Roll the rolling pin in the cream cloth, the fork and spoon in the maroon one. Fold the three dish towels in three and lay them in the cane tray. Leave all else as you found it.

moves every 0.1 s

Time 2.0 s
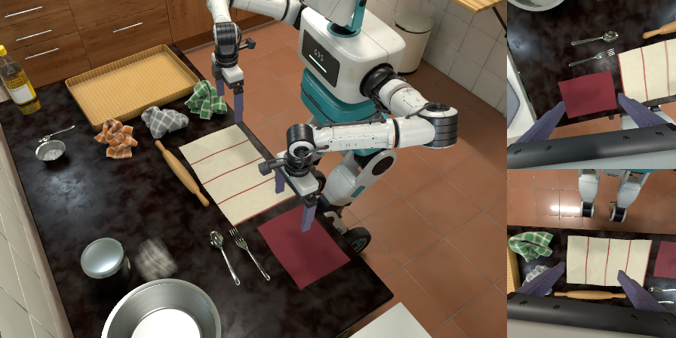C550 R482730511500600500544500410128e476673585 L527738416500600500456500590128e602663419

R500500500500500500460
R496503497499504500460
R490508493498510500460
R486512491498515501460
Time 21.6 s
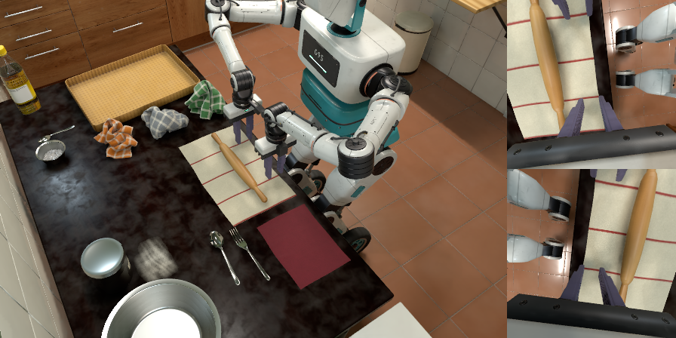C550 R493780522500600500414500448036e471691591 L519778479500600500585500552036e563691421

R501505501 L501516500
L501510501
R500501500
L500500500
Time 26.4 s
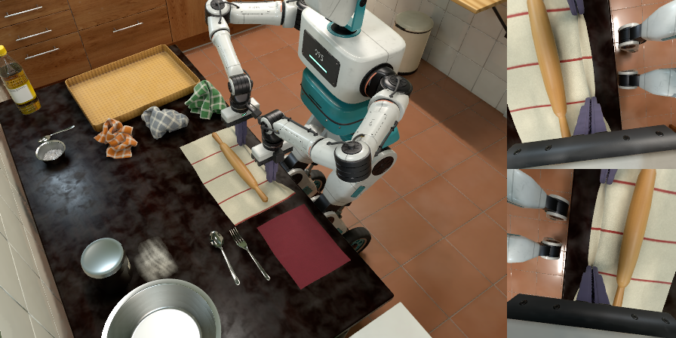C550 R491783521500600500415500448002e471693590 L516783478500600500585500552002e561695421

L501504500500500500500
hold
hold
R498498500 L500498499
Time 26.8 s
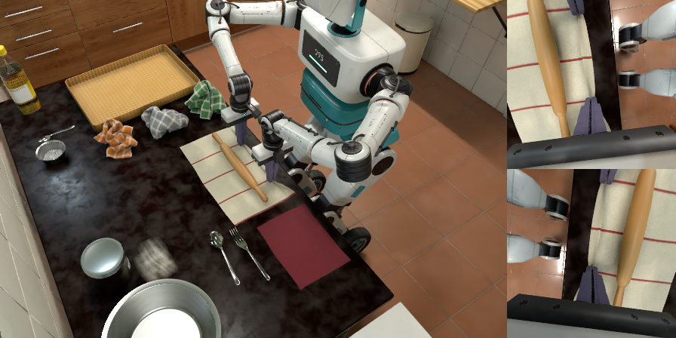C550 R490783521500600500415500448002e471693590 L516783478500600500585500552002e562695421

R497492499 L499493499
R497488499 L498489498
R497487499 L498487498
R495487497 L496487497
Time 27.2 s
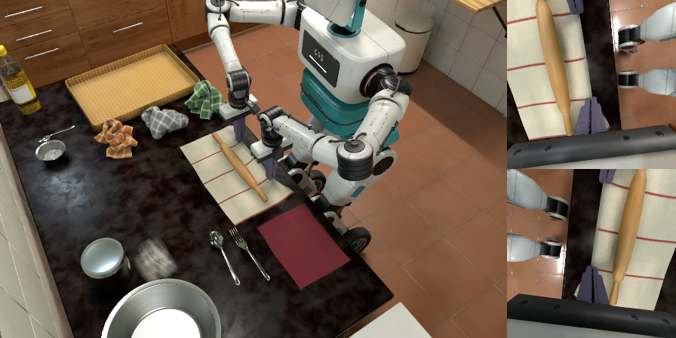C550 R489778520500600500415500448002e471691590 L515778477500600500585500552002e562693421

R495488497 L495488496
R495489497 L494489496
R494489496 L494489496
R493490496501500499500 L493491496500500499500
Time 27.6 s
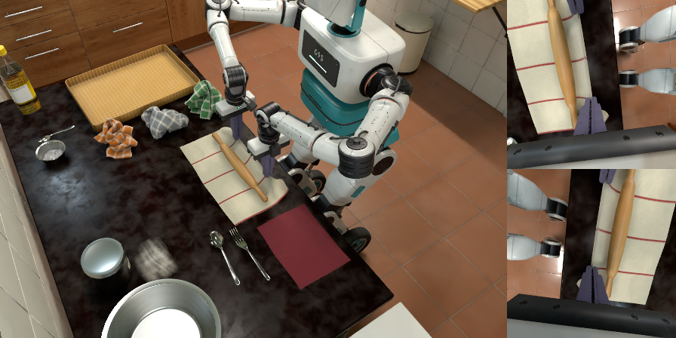C550 R486773518500600500415500448002e471689590 L513773475500600500585499552002e563691421

R492492496501500498500 L493492496501500498500
R492494495502500498500 L492493495501500497500
R491494494502500497500 L491494494502500497500
R490495494502500497500 L490495493502500497500
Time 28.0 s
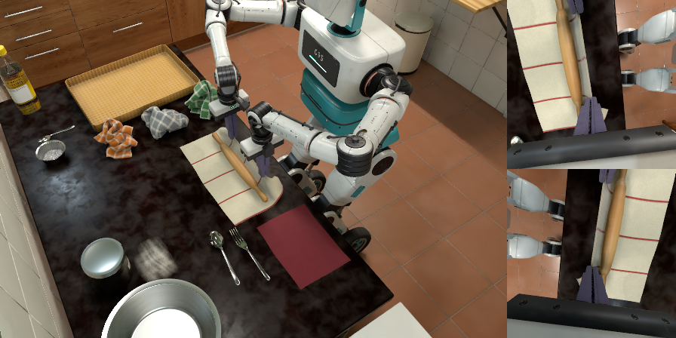C550 R483769516505600503415505448002e471688588 L509770473505600503585494552002e561690422

R490496494502500497500 L490496494502500497500
R490497494503500497500 L491497494502500496500
R490498494503500496500 L491498494502500496500e494498504
R490500494503500496500 L490500494502500496500
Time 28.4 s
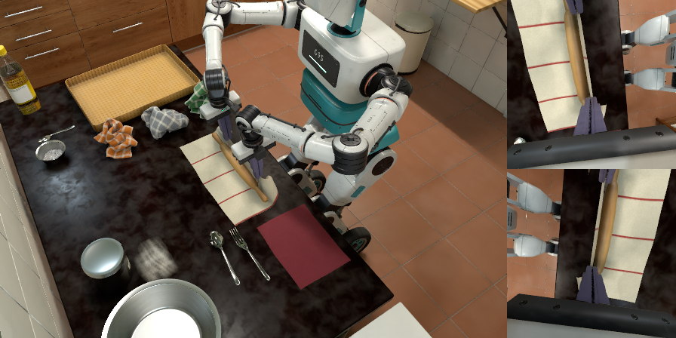C550 R478768513511599507415513448002e472690584 L505768471511599507585487552002e559690424

R490502494503500496500 L490502494502500495500
R491503494503500495500 L491503493503500495500
R491503495503500495500 L491503494503500495500
R491503495503500495500 L491503494503500495500
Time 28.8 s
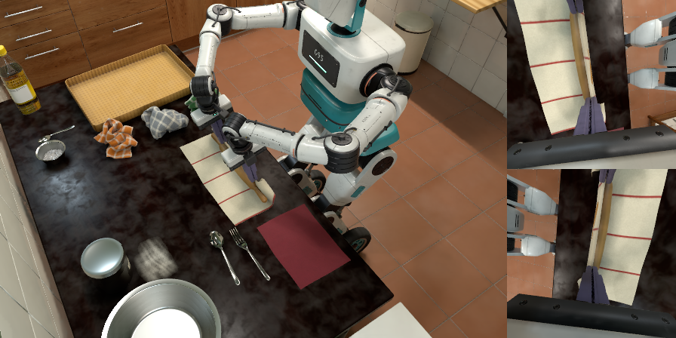C550 R474769511518598511417522449002e473692578 L500770468519598511583478551002e554692426

R490504495503500496500 L490504494503500495500
R490504494503500496500 L491504494503500495500
R491504494503500496500 L491504494503500495500
R491505495503500495500 L491505494503500495500
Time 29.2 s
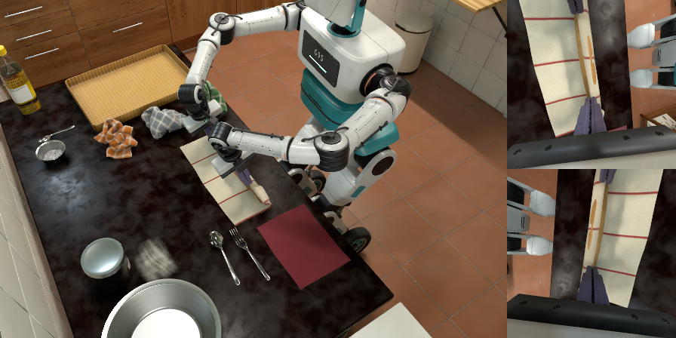C550 R470771508526595516418530450002e475696570 L496771465527595516581469549002e549695430

R492505495503500495500 L492506495502500496500
R495504497 L496503497501500498500
L499501499
hold
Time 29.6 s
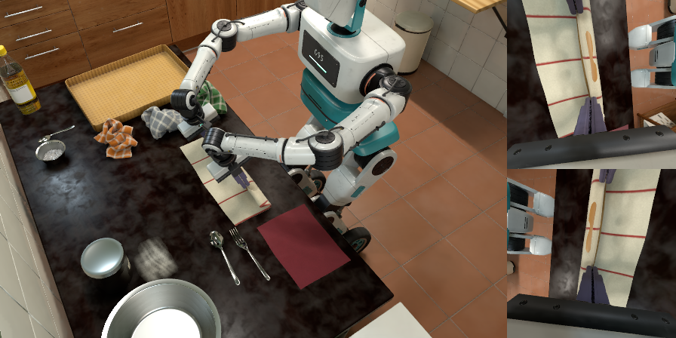C550 R468772507529594518420534451002e477699564 L495772465529594518580466549002e546698433

hold
hold
hold
R498498499499500503540 L498499498498500503540
R495497497497500506540 L495498497496500506540
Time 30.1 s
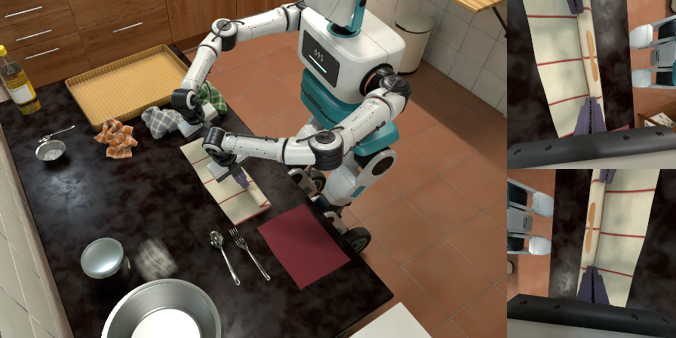C550 R468772507527595517419532451002e477698565 L494772464527595517581468549002e547697433

R495497497496500507540 L496497497496500507540
R497499498495500507540 L497498498496500507540e507489494
R498499499495500507534 L497499498495500507534
R499499499496500507500 L498499499495500507500
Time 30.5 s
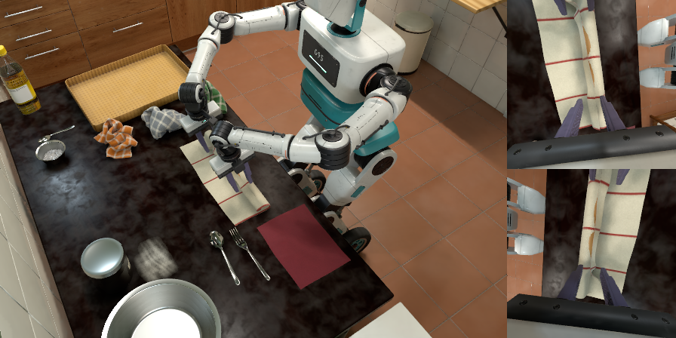C550 R466771506516598510416519449042e475694571 L492772463517598510584480551042e550693430

R499500499496500507500 L499500500496500507500
R499500500496500506500e497491512 L500500500496500507500
R500499500497500503500
hold
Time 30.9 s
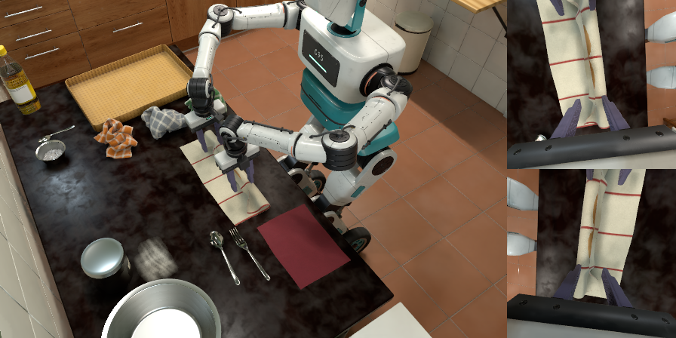C550 R466771506508600505415509448050e473691576 L492771463508600504585491552050e553691427

L499500500500500500500
R500500500500500500500 L500500500
hold
hold
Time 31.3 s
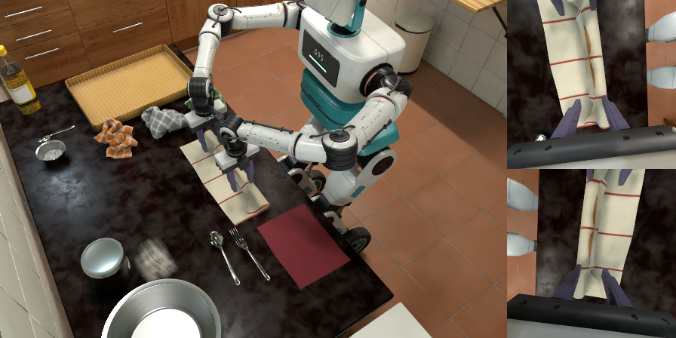C550 R466771506508600505415509448050e473691576 L492771463508600504585491552050e553691427

hold
R503499502499500501492 L503498502499500501492
R505497504498500503500 L506497503499500503500
R506496504498500503500 L506496504499501503500
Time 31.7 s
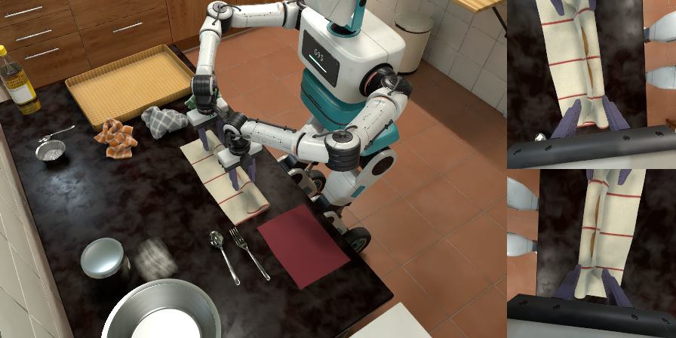C550 R467770507505600503415506448050e473690578 L494770464505600503585494552049e555690426

R507497504498500503500 L506497504498500503500
R507499504499500503500 L506498504498500503492
R507499504499500503500 L506498504499500503500
R507499503499500502492 L506499504499500502492
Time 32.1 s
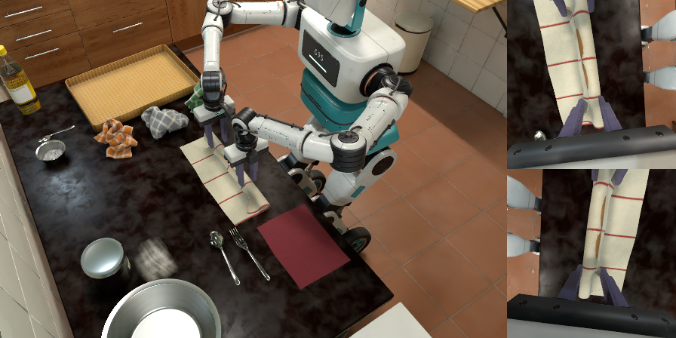C550 R471769508500600501415500448035e472688582 L496769466500600501586499552027e558689424

R508500503 L506500506
R509500503500500500492 L506500508500500500492
R511500502 L507500509
R511501501500500500492 L507501509500500500495
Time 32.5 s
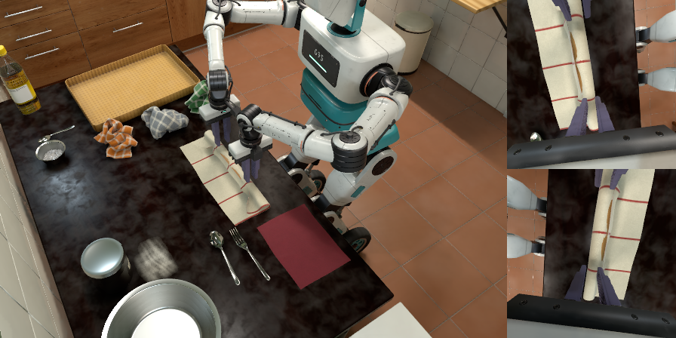C550 R475770509500600500415500448019e472687583 L499769469500600500586500552013e558689424

R511501501 L506501509
R509501501500500500495 L504501508
R507501500 L503501507
R505502500 L502502504
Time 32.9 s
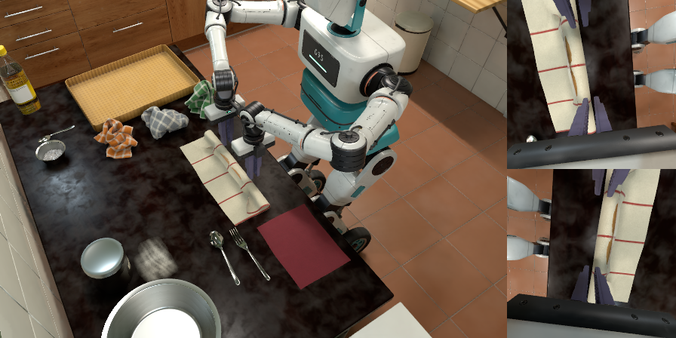C550 R479770510499600500415500448013e472687583 L501770472500600500586500552013e558689424

R502504500 L501504502
R500507500 L501507501
R500509500 L500509500
L500506499
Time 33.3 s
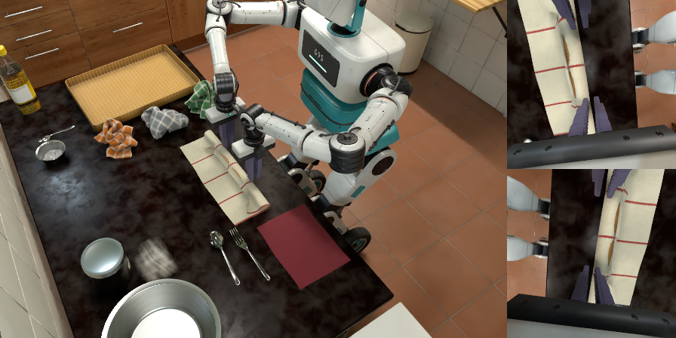C550 R479773510500600500415500448013e472689583 L501773473500600500586500552013e557690424

R500502500
hold
R500500500
hold
R500500500 L500501500
R500501500 L500502500
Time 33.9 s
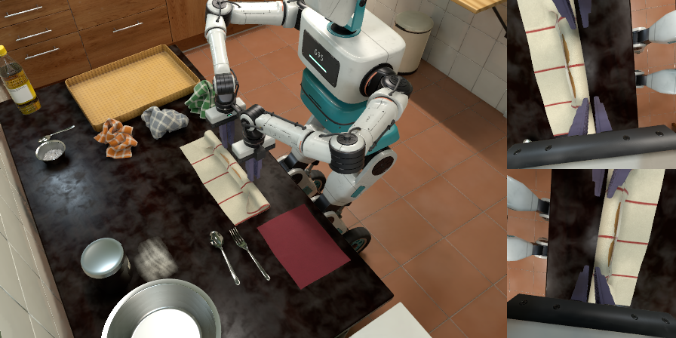C550 R479773510500600500415500448013e472689582 L501773472500600500586500552013e557691424

L500503500
R500501500
R500501500 L500503500
R500502500
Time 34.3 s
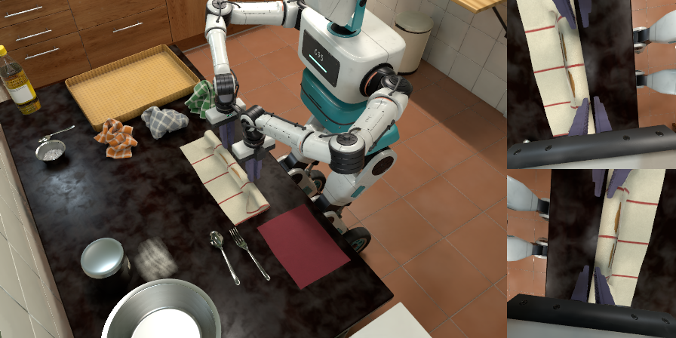C550 R479774510500600500415500448013e472689582 L501774473500600500586500552013e557691424

hold
R500502500 L500502500
hold
hold
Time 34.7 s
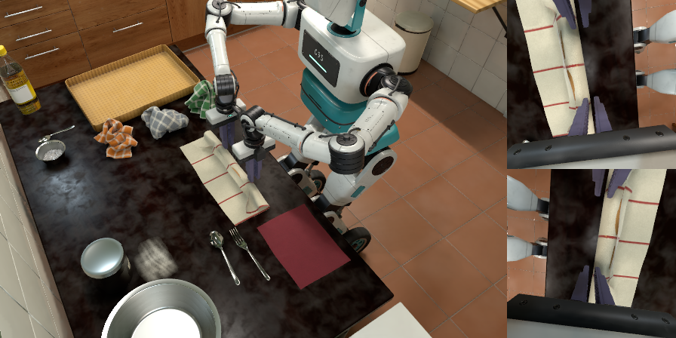C550 R479774510500600500415500448013e472690582 L501774473500600500586500552013e557691424

R500501500
R500502500 L500501500
hold
hold
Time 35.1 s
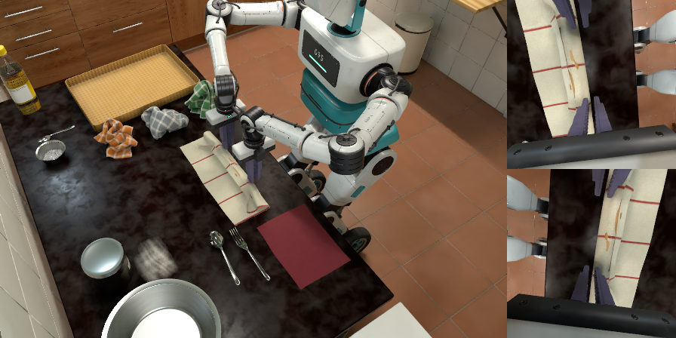C550 R479775510500600500415500448013e472690582 L501775473500600500586500552013e557691424

hold
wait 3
R499498499 L499498500
R498495498 L498496499
R497495498499500499500 L497495499
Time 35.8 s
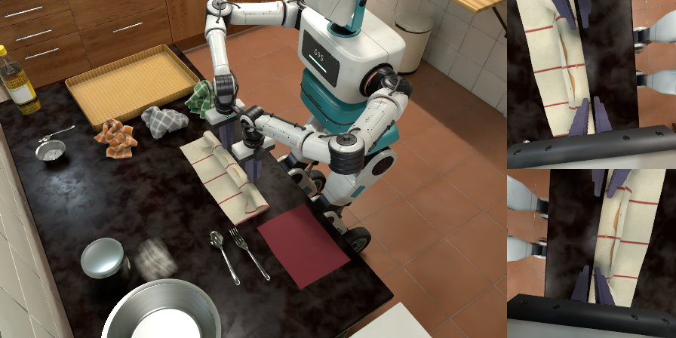C550 R479774510500600500415500448013e472689582 L501774472500600500586500552013e557691424

R496496498 L497496498
R496497498 L496497498
R496497497 L495498497
R495498497 L495498497
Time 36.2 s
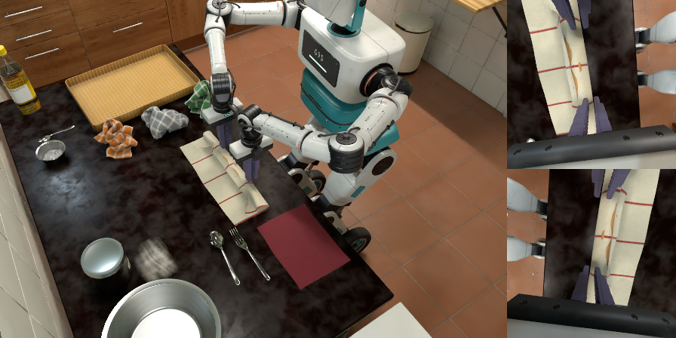C550 R477772508501600499415500448013e472689582 L499772471500600500586500552013e557691425

R495499497 L496499497499500500500
R496502498 L497502497
R497504498 L497504498
L498503499
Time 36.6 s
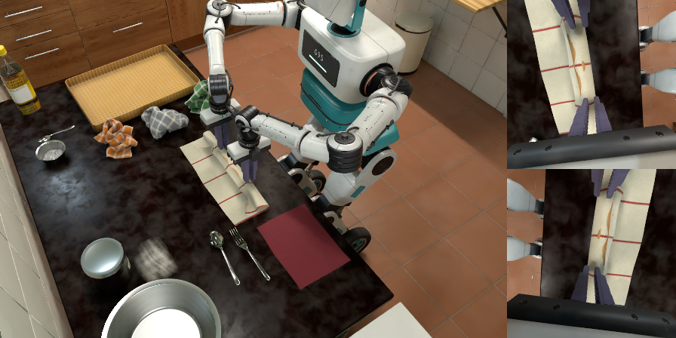C550 R475773507501600499415500448013e472690581 L498773470500600500586500552013e556691425

hold
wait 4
R500502500 L500501500
R500503500 L500502500
R500503500 L500503500
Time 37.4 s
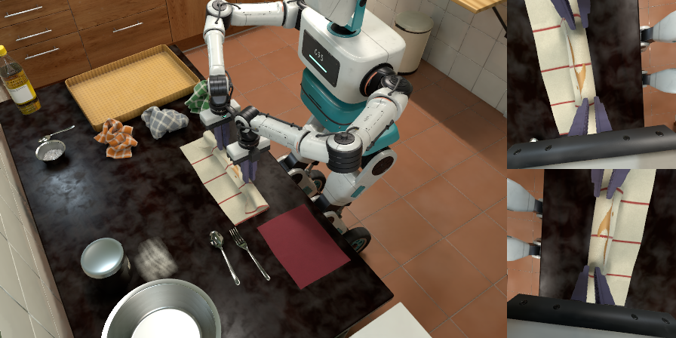C550 R475773507500600499414500448013e472690581 L497773470500600499586501552013e556691425

R500504501 L500504500
hold
R500503501 L501503500
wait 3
L500502500
hold
L500503500
hold
hold
R499503500 L500503499
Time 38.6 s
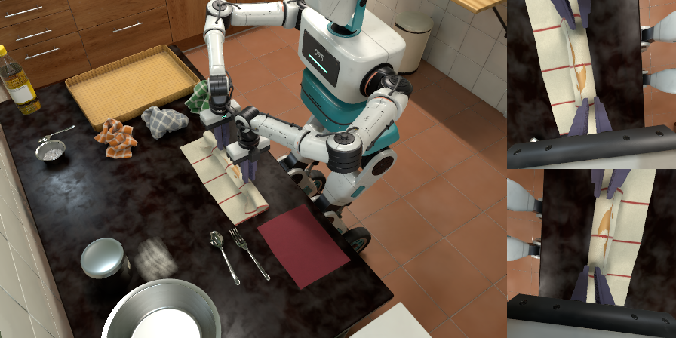C550 R475773507500600499415499448013e472690581 L497773470499600499586501552013e556691426

R497503499 L498503498
R496503498 L496503497
R495503498 L496503497
R495503498 L496503497
